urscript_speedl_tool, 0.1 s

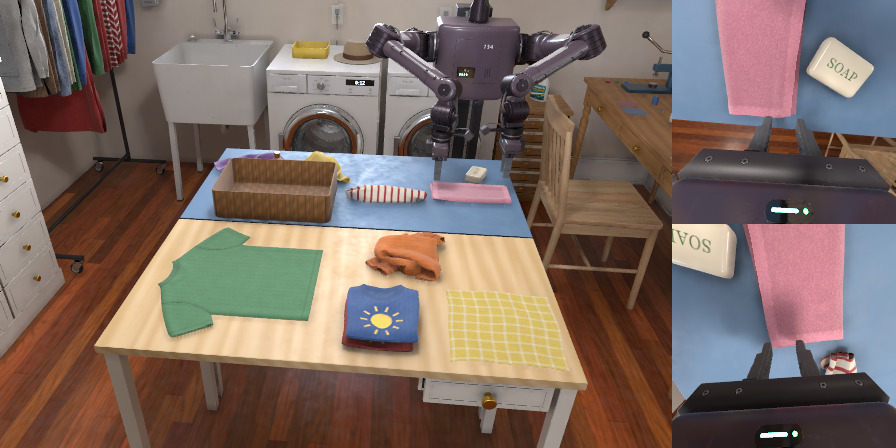R 342 816 1690, 0 100 1, -16 0 -99, 34. L 563 800 1678, 0 100 -1, 9 1 100, 34. Base. Camera 870, 0 51 86, 100 0 0

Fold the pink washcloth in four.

speedl(in_tool([0.008, 0.011, -0.011, 0.00, 0.00, 0.36]), a=5) # right
rq_move(177) # right
speedl(in_tool([-0.003, 0.012, -0.046, 0.00, 0.00, 0.00]), a=5) # left
rq_move(176) # left
set_base([0.000, 0.000, 0.00])
